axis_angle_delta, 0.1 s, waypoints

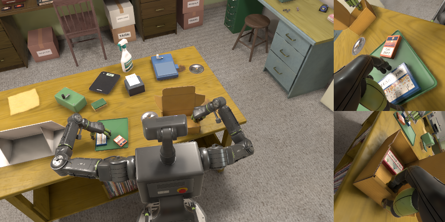R 469 -236 812, 27 1 -96, 0 100 1, 5, tips 15 36 124, 23 56 125, 7 56 125, -10 43 56, -22 41 51. L 437 385 786, 7 0 -100, -2 100 0, 82, tips 15 2 124, 24 -95 126, 6 -96 125, -10 -40 66, -22 -39 60. Base. Camera -540 41 2125, 65 -5 -76, -12 -99 -3

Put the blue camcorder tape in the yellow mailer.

right position: 0.0 0.0 0.0; rotation: 0.93 -0.35 0.08 0.1; gripper: 0.0; thumb: 0.0 1.2 -0.4; index: -0.1 -0.7 -0.2; middle: -0.1 -0.7 -0.3; ring: 0.1 -0.1 0.1; little: 0.1 -0.1 0.1
left position: 0.0 0.0 -0.6; rotation: 0.26 -0.93 0.25 0.1; gripper: 8.3; thumb: 0.0 0.1 0.0; index: 0.0 0.0 0.0; middle: 0.0 0.0 0.0; ring: 0.0 0.0 0.0; little: 0.1 0.0 0.0
base: 0.0 0.0 0.0
